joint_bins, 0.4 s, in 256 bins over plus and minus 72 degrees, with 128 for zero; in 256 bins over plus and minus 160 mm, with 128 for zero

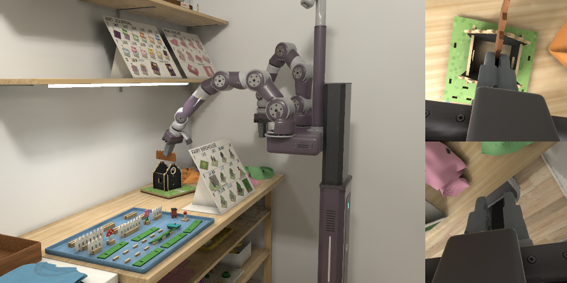R joints 25 -4 38 118 0 28 4, 300 -299 250, -1 1 -100, -48 -88 0, 21. L joints -2 39 39 56 24 18 -36, 652 140 195, 48 -14 -86, -29 -96 0, 5. Torso joints 805. Base. Camera -447 1951 550, 42 -90 -14, -91 -42 -1

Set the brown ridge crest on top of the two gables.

128 128 128 128 128 128 128 56 128 128 129 128 129 127 128 0 128 128 128 128
